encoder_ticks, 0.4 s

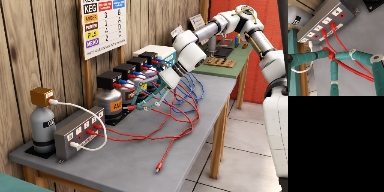R joints 148 37 -117 119 -98 41 54, 609 44 162, 58 45 -68, -54 -42 -73, 13, tips 0 -23 200, 8 0 195, -8 0 195. Torso joints 157. Base. Camera 35 956 643, 48 -80 -37, -86 -52 0
3733,2470,719,3407,938,2512,2658,13,0,-23,200,8,0,195,-8,0,195,157,0,0,2048

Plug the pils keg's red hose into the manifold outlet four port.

3662,2305,721,3337,724,2664,3044,12,0,-22,199,-7,-4,189,7,-3,190,157,0,0,2048
